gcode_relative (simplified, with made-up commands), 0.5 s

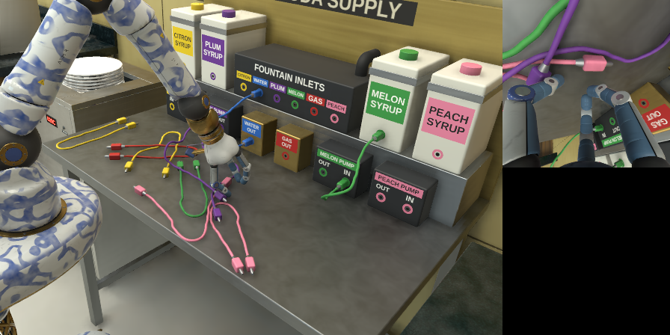R 528 -182 35, 40 -23 -89, 91 -4 42, 28, tips 0 -46 148, 8 5 146, -8 5 147. Base. Camera -226 -868 648, 66 57 -49, 67 -74 4

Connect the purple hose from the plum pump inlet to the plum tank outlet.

G91 G1 X-5.5 Y-0.3 Z24.3 A0.0 B0.0 C0.0 S30.0
M100 (thumb) 0.0 9.0 1.3
